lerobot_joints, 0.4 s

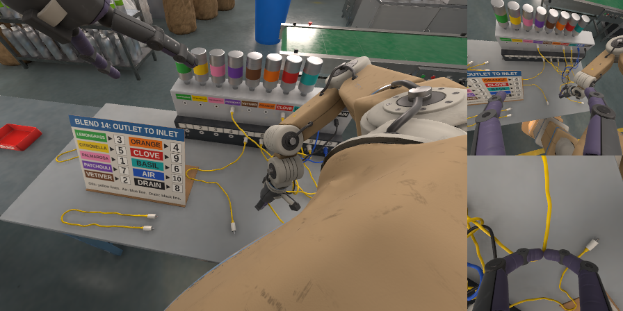R joints 57 62 -106 132 -60 -46 65, 182 -329 83, 8 -1 -100, 8 100 0, 0, tips 0 -11 131, 0 5 131. L joints 138 -10 -105 70 -35 42 -120, 366 -166 554, 11 -57 -82, -82 -51 25, 126, tips 0 75 146, 0 -74 147. Torso joints 661. Base. Head -45 52. Camera 68 -56 703, 43 -43 -79, -71 -71 0
{"right_j1.pos": 56.6, "right_j2.pos": 61.7, "right_j3.pos": -105.9, "right_j4.pos": 132.0, "right_j5.pos": -60.2, "right_j6.pos": -45.8, "right_j7.pos": 65.2, "right_grip.pos": 0, "right_thumb_x.pos": 0.0, "right_thumb_y.pos": -10.7, "right_thumb_z.pos": 130.9, "right_index_x.pos": 0.0, "right_index_y.pos": 5.4, "right_index_z.pos": 131.4, "left_j1.pos": 138.3, "left_j2.pos": -10.4, "left_j3.pos": -105.0, "left_j4.pos": 70.1, "left_j5.pos": -35.5, "left_j6.pos": 41.9, "left_j7.pos": -119.9, "left_grip.pos": 100, "left_thumb_x.pos": 0.0, "left_thumb_y.pos": 74.5, "left_thumb_z.pos": 146.0, "left_index_x.pos": 0.0, "left_index_y.pos": -74.1, "left_index_z.pos": 146.5, "t1.pos": 660.6, "forward.pos": 0.0, "left.pos": 0.0, "turn_left.pos": 0.0, "pan.pos": -45.0, "tilt.pos": 52.1}

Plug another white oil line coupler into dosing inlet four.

{"right_j1.pos": 66.8, "right_j2.pos": 64.8, "right_j3.pos": -101.9, "right_j4.pos": 135.5, "right_j5.pos": -71.4, "right_j6.pos": -34.2, "right_j7.pos": 69.4, "right_grip.pos": 0, "right_thumb_x.pos": 0.0, "right_thumb_y.pos": -4.4, "right_thumb_z.pos": 127.3, "right_index_x.pos": 0.0, "right_index_y.pos": -3.2, "right_index_z.pos": 125.9, "left_j1.pos": 138.3, "left_j2.pos": -10.3, "left_j3.pos": -105.0, "left_j4.pos": 70.2, "left_j5.pos": -35.5, "left_j6.pos": 41.9, "left_j7.pos": -119.9, "left_grip.pos": 100, "left_thumb_x.pos": 0.0, "left_thumb_y.pos": 74.5, "left_thumb_z.pos": 146.0, "left_index_x.pos": 0.0, "left_index_y.pos": -74.1, "left_index_z.pos": 146.5, "t1.pos": 660.6, "forward.pos": -0.1, "left.pos": 0.1, "turn_left.pos": 0.0, "pan.pos": -45.0, "tilt.pos": 52.1}
